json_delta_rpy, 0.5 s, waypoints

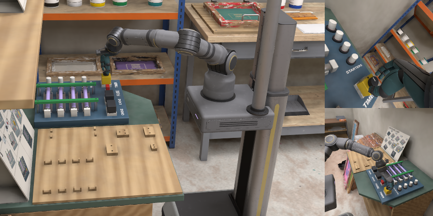R 522 -161 103, 0 0 -100, 23 -97 0, 31, tips 13 18 104, 18 62 105, 3 62 106. Base. Camera 682 1840 969, -18 -87 -46, -98 18 5

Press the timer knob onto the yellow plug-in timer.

{"arm": {"position": {"x": -0.1, "y": -0.8, "z": 11.3}, "grip": 0.41, "thumb": {"thumb_x": 0.1, "thumb_y": -1.3, "thumb_z": 0.0}, "index": {"index_x": 0.0, "index_y": 0.7, "index_z": 0.0}, "middle": {"middle_x": 0.0, "middle_y": 1.0, "middle_z": 0.0}}, "base": {"forward": -0.1, "left": 0.1, "turn_left": 0.0}}
